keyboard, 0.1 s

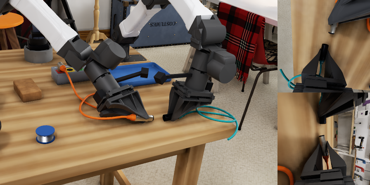R 54 467 784, 61 54 -58, 37 -84 -39, 19. L 133 471 812, -17 98 -10, -42 2 91, 18. Camera 484, 4 45 89, 100 -9 0

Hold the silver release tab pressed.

R> x4 L> x10
